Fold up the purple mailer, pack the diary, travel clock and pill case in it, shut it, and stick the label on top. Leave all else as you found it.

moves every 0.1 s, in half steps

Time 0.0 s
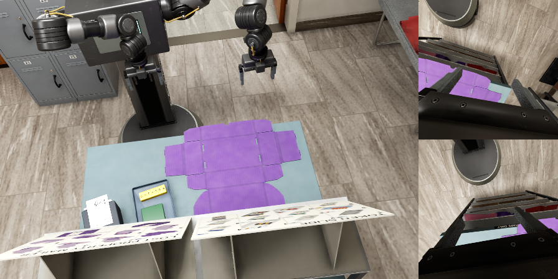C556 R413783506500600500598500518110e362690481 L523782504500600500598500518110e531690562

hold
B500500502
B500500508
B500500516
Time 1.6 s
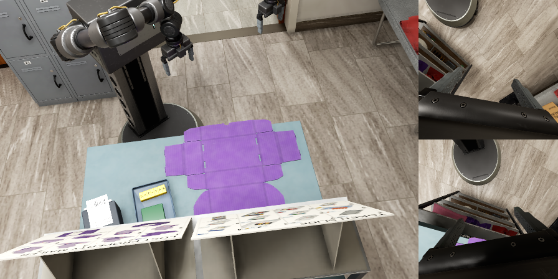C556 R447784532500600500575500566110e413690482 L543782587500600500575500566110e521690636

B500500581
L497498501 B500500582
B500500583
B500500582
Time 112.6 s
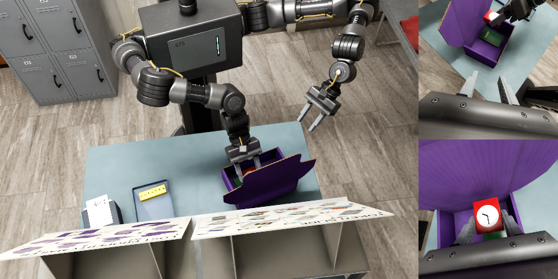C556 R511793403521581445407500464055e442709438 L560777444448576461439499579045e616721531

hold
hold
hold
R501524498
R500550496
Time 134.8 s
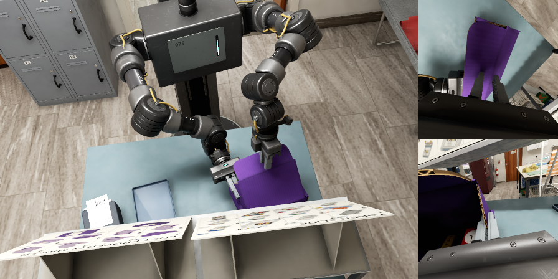C556 R501794386539513409408497460002e434732428 L523772402500597477537479409027e552697473

L506540487501500498531
L503536493500500500515
L503532495
L504530491500502500496
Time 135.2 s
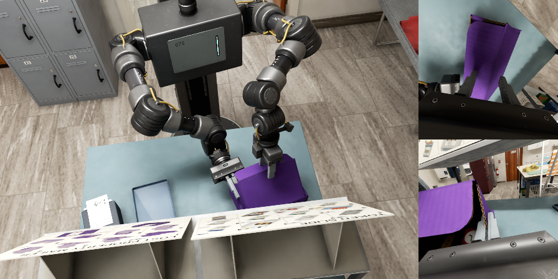C556 R501794386539514409408497460002e435732428 L523778400500597477537479409045e552701471

L506528487
L506522487500500500495
L506520487
L506516487498500499495
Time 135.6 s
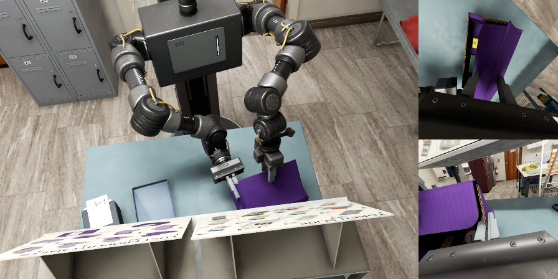C556 R501794385539515409408497461002e434732428 L524781398500597478537479409036e551704469

L505512489493500497500
R500502500502498501518 L504510491491500496500
L503508493493500497500
hold
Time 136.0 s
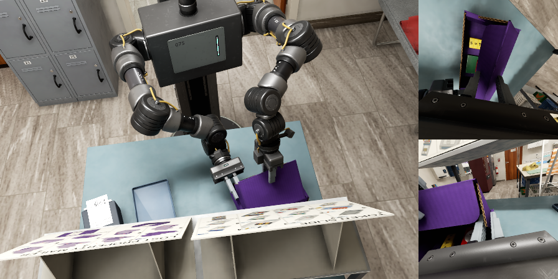C556 R501794385539515409408497460019e434731428 L525782397502596473536474410036e552705469

R500500500502500501500
hold
R500502500e476514491
Re456524481
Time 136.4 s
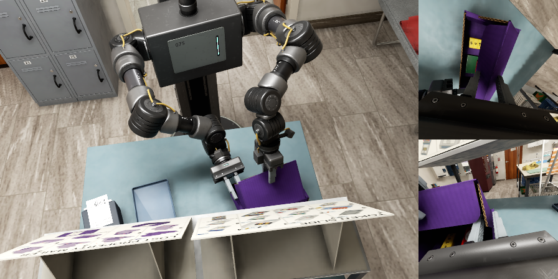C556 R501794386539516409408497460020e432732427 L525782397502596473536474410036e552705469

Re451526481
Re456520486
Re461518488 L501504498
R502500501e470514493
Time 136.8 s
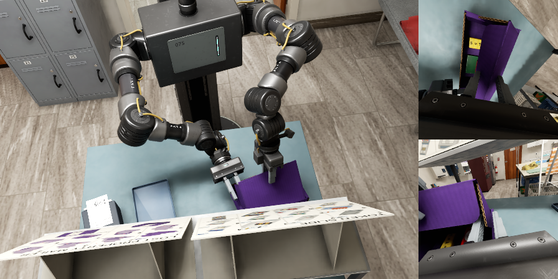C556 R501794385538516409408497461020e422738424 L525782397502596473536474410036e552705469

Re474514494
Re476514495
Re479514497
Re482516496
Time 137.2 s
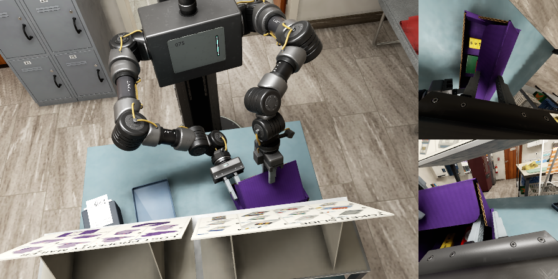C556 R501794385538516409408497461020e416743423 L525782397502596473536474410036e552705469

Re487518498 Le500502500
Re491518500
Re494520499
Re496524500
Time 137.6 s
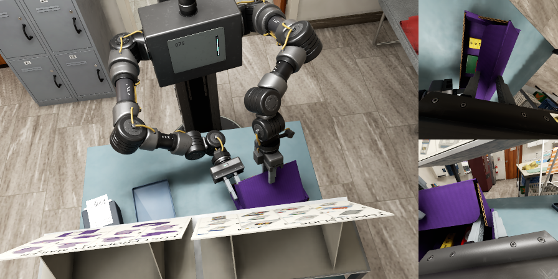C556 R501794385539516409408497460020e413748422 L525782397502596473536474410036e552705469

Re496532503
Re499536502
Re501540503
Re499544506
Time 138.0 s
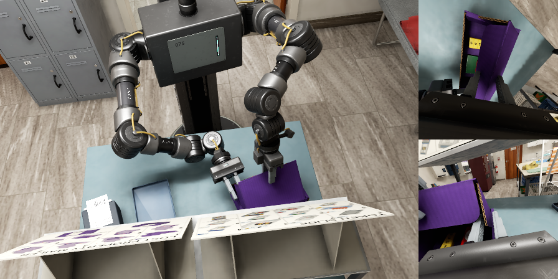C556 R501794386539516409408497460020e412756423 L525782397502596473536474410036e552705469

Re498550508
Re499554511
R497500507498488499500e469550510
R488500521498472499500e425532504
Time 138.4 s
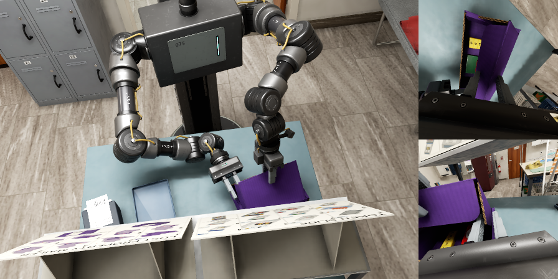C556 R500794387545516412411497454020e409768425 L525782397502596473536474410036e552705469

R478498532498458499500e386508501
R476498537498446499500e370484503
R469496541500440500500e369458506
R462494542502438501500e375440511
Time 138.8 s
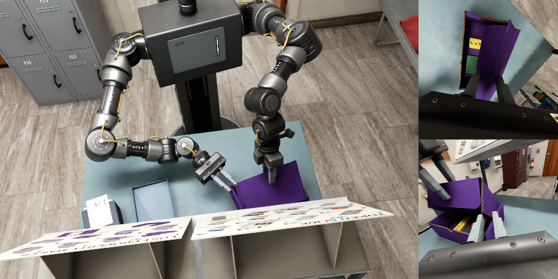C556 R494793395575515435435496424020e384766426 L525782397502596473536474410036e552705469

R467494533502452501500
R482500516
R498502504502494501500
hold
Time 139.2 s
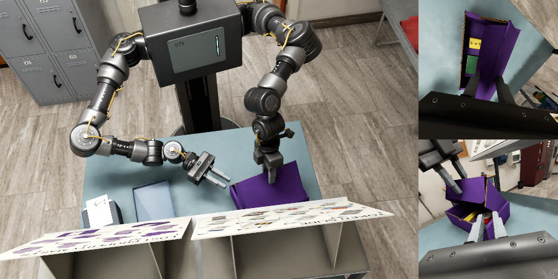C556 R491793398584516448447497415020e373760427 L525782397502596473536474410036e552705469

hold
R493498501514498493500
R481494502536498484503 L501502498500498500500
R479492503551500478500 L500510504491498496500
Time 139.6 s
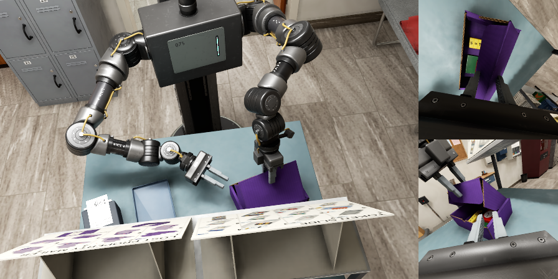C556 R488792398586518451449516416023e370758428 L525782397503596472537473411036e552705469

R483492503557500474504 L496522514477498489500
R488492506559498473500e474484508 L493530519468500487500
R490490506559498473500e477482507 L493534519467500486500
R492490507559498473500e479492508 L494534517467500486500
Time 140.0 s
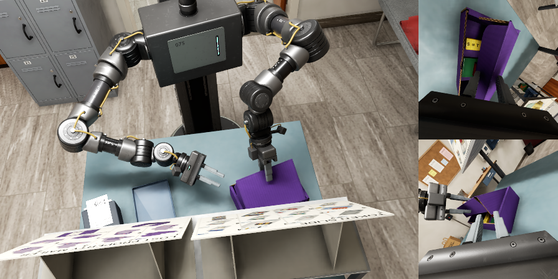C556 R486790400590519460457560432024e364755430 L523788401512586451534450420036e558705471

R494490508561498474504 L493536514467500486500e494510493
R496490509561500474500 L495534511468502487500
R498488510559500473500 L496534509471502486492
R497490512559498473500 L498522510480500491500
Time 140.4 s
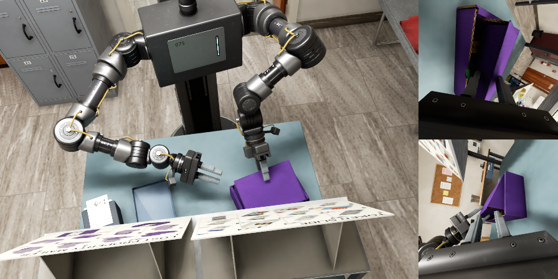C556 R485787402594516469474591467028e361756431 L522795403520571432527430434036e555709469

R496488509559498473500 L497504507496500498505
R496488509559498473500 L497498507515500505507
R495484511557500474500 L498498510532500513520
R497488507542500482500 L497502512541500517500
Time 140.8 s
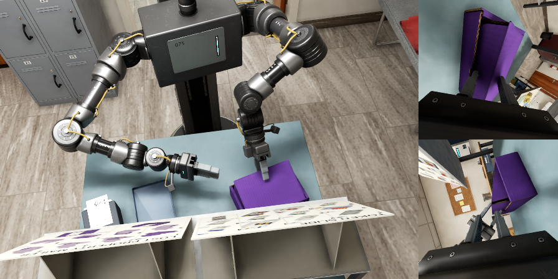C556 R484785404597509476493599509028e358760433 L522795405515581443531442425051e557708469

L495504515540500519525
R498500499504500497500 L492504516536500517500e507498503
L491502518533500514507
L491506518526500510500
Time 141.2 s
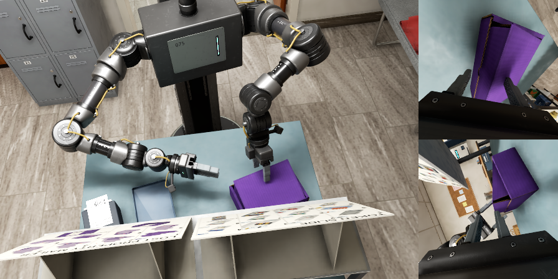C556 R484784404597508476495599513028e357761434 L520795409505594466536467413073e559708470

L492516516516500508500
L497524512509500504500
L498526508505500503500
L499526506
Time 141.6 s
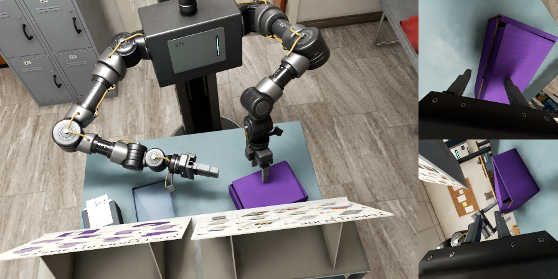C556 R484784404597508476495599513028e357761434 L519800411503596472537473411073e559711469

L500526504502500501500
L500522504
L501518503
L500512500
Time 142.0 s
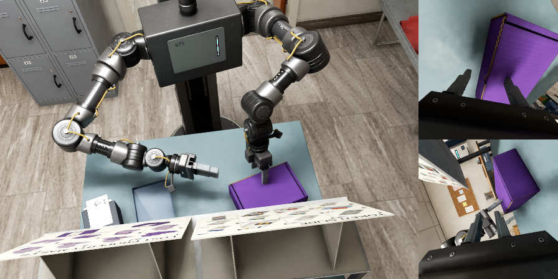C556 R484784404597508476495599513028e357761434 L519804411502596472537473411073e560714468

hold
L500500500
L502496501
L502490501
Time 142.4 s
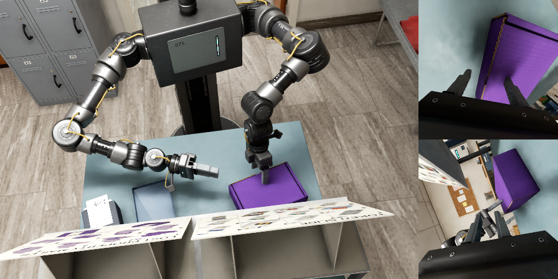C556 R484784404597508476495599513028e357761434 L519804411502596473537474411073e560714468

L500486500
L500490500
hold
hold
R498500499 L500496500500504500500
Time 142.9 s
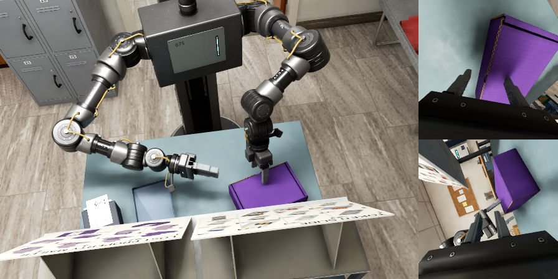C556 R484784404597508476495599513028e357761434 L519802411502596473537474411073e560713469

R476498500e480490508 L502480496496520494500
R450496498e459486520 L503464495492540489492
R422496496499504502500e439486535 L506458492491554487500
R404498496499506502500e427484547 L510460487490562484481e516464523
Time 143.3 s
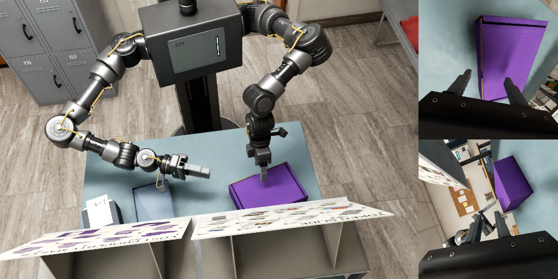C556 R474784403596509475495599513028e349758438 L520796410501595468511468406072e561708471

R394500494500504500500e422482558 L516466485486564482500e516468523
R387502495500504500500e420484566 L520468481487562481485
R387504495500506500500e425482569 L523472480485562480500
R385504494500506500500 L524472478484562477488
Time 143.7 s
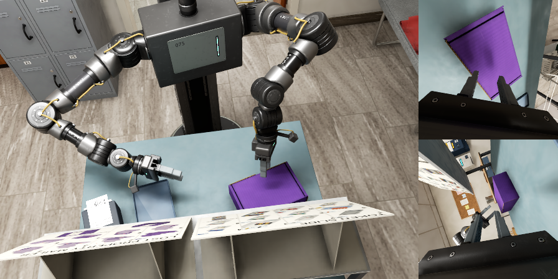C556 R449784402595509471495599513028e332755452 L524789406497591459462461416043e565702476

R385506496500504500500 L527474475485560475500
R385508496500504500500 L528474474485558475489
R384510493499506502500 L531474473483560474500
R387510495499506502500 L528476474482560472490
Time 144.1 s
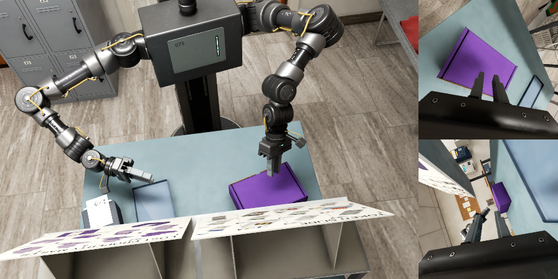C556 R424786401594509467495599513028e320752468 L530783400493587451423464447019e569699480

R385510494500504500500 L531476473481558471500e525502517
R385512494500504500500 L531476473482556469491e526504515
R385516494500506500500 L531476473482556467500e529508514
R385518494500506500500 L528474474481556466500e529510514
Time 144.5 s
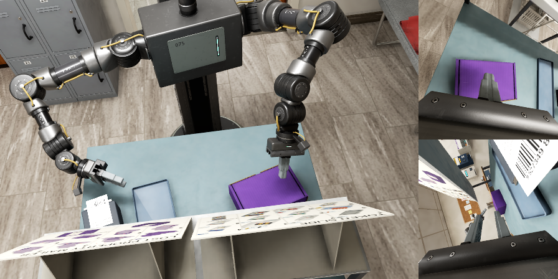C556 R398789400592509463495599513028e313749481 L536778394490581443402481490000e575700483

R384520492500506500500 L529474476482550469500
R387520491499508502500 L526472477484542473500
R394526490499508502500 L516482485490526484500e512502508
R404530488500508500500 Le510508502
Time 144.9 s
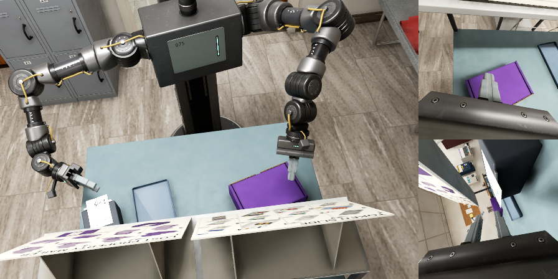C556 R374793399590510458495599513028e311748485 L541773390487577437402500521000e579700486

R433536483500510500500 L501500498498500499500
R462538482500510500500
R486524487
hold
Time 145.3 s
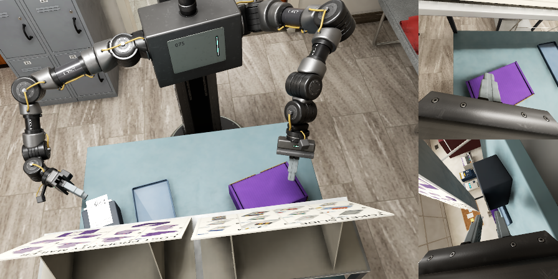C556 R363800396588510453496599514028e313752481 L541773389487576437402501521000e579701486

L501500503
hold
R500500500
hold
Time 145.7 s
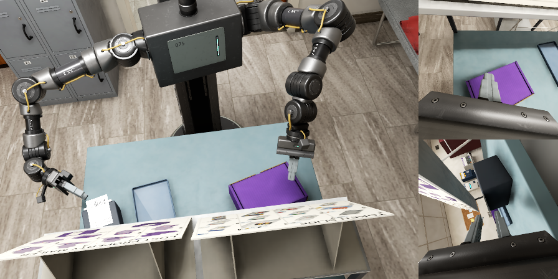C556 R363800395588510453496599514028e313752481 L541773390487576437402501521000e579701486

R506500496
R520502490
R529502485
R530502483
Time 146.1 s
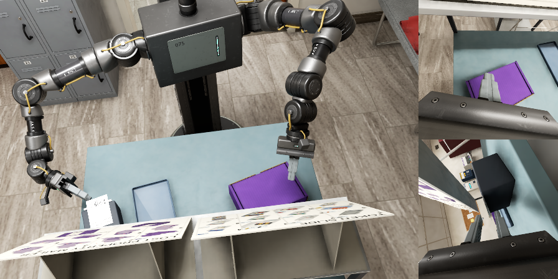C556 R368801393588510453496599514028e314752480 L541773390487576437402501521000e579701486

R530502483
R529504485
R523502489
hold
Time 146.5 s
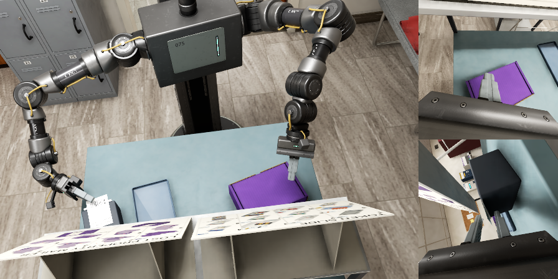C556 R373801390588510453496599514028e315753477 L541773390487576437402501521000e579701486

hold
R499500502
R500500500499500502472
R500500500
hold
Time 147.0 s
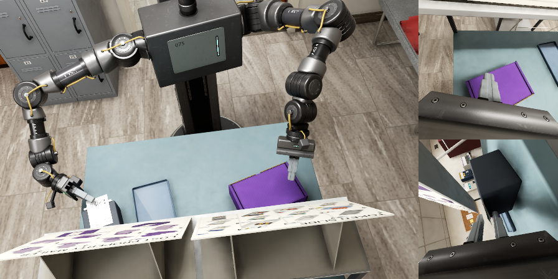C556 R373801390588511453495599513014e315753477 L541773390487576437402501521000e579701486

hold
hold
hold
hold
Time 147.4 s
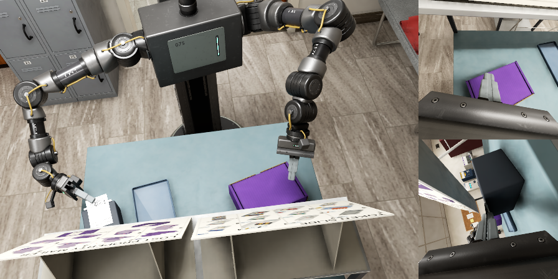C556 R373800390588510453496599512000e315753477 L542773390487576437402501521000e579701486

hold
R499492502
R499474502
R499456502
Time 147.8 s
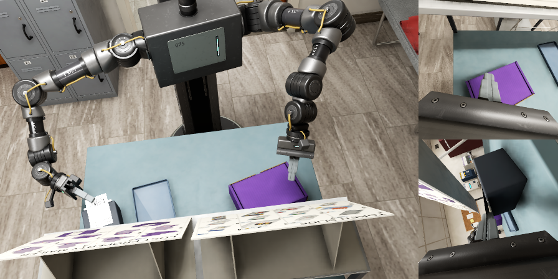C556 R373798390588510453495599513000e314752478 L541773390487577437402501521000e579701486

R501450503
R505444503500500500500
R511442501
R535454501
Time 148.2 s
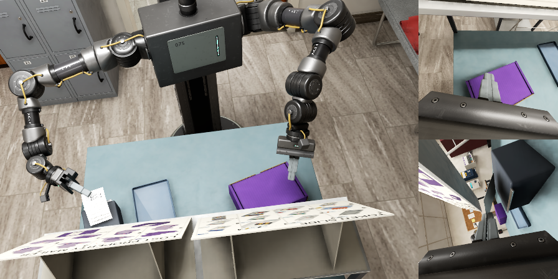C556 R374786390588510453495599513000e312748484 L541773390487576437402501521000e579701486

R560474504
R581488507
R591496508500498500500
R596500508
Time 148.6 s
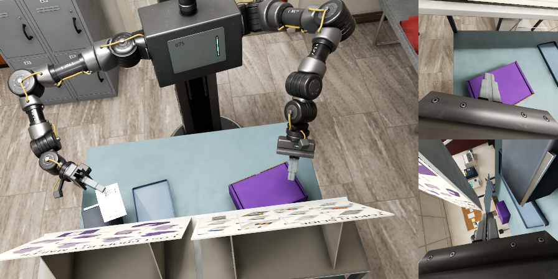C556 R390783391588510454495599513000e313748482 L541773390487576437402501521000e579701486

R596502508
R598502509e519506456
R598502509e523504451
R596498508500498500500
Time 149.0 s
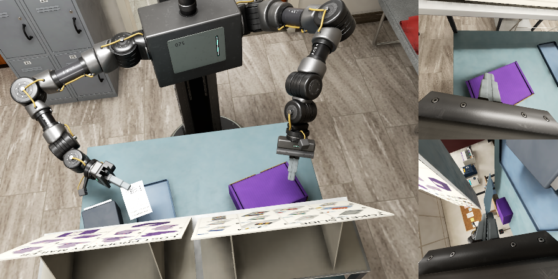C556 R412783393588510454495599513000e317749473 L541773390487576437402501521000e579701486

R596500508
R596502508
R596502508
R596500508
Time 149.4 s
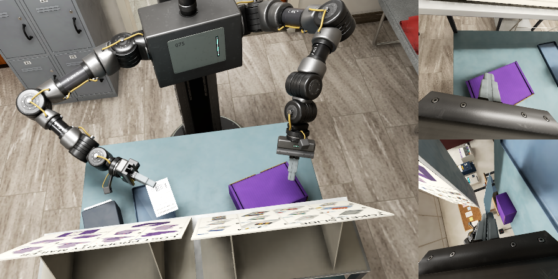C556 R433783394588510455495599513000e324752461 L541773390487576437402501521000e579701486

R596500508e552510438
R595500510500498500500e556508438
R598500509
R598502509
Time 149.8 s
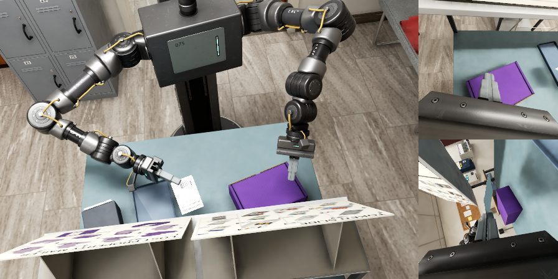C556 R454784396589510455495599513000e337755448 L541773390487576437402501521000e579701486

R596500508
R596500508e577514446
R596500508500498500500e580510449
R596502508e581512455
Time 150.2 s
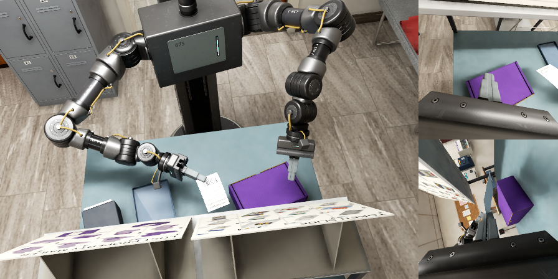C556 R475784398589510456495599513000e353758436 L541773390487576437402501521000e579701486

R595502510e583516460
R596502508e586512463
R596500508
R596500508
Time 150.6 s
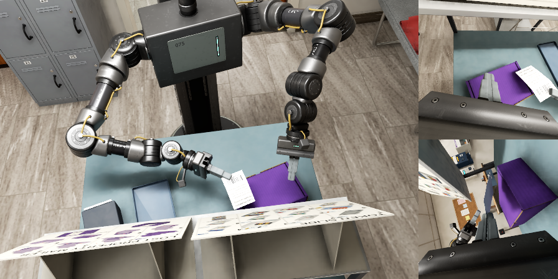C556 R497784399589510456495599513000e372761428 L541773390487576437402501521000e579701486

R595500510500498500500
R595500510e592508484
R589500509e587502488
R553500505
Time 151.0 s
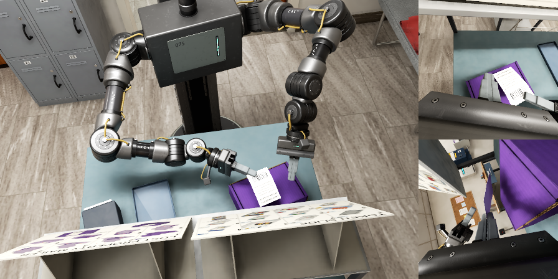C556 R517784401590510457495599513000e392763424 L542773390487576437402501521000e579701486

R517500501
hold
R496498500
hold
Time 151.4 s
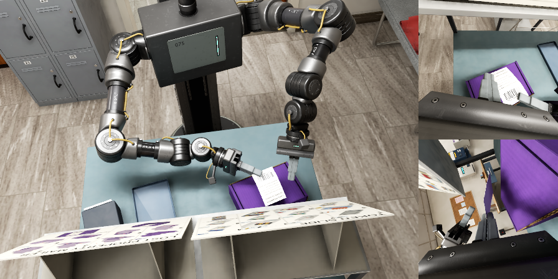C556 R519784401590510457495599513000e394763424 L541773390487576437402501521000e579701486

hold
R501516498 L489522495
R499532497500498500500 L475542488e491534473
R498538499 L468552483500502500500e493548468
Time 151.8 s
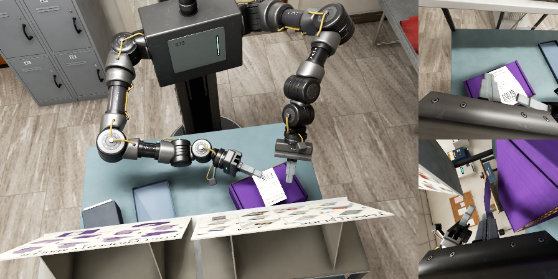C556 R520788401590510458495599513000e394766424 L539777389487576437402501521000e578704483

R498534499 L471550482e490542471
R498532504 L474550485
R498528508 L473550487500500500500
R497524507 L471548486
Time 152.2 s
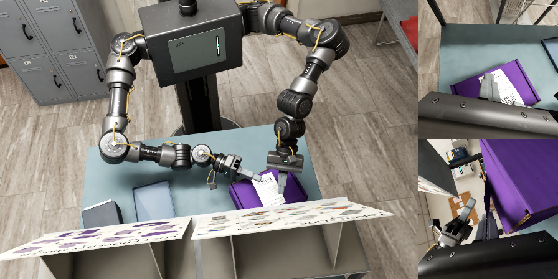C556 R519795402590510458495599513000e395771426 L533788385486577437402500522000e575712477

R497524505 L474550485
R499514502 L485546490
L495538497
L501528503
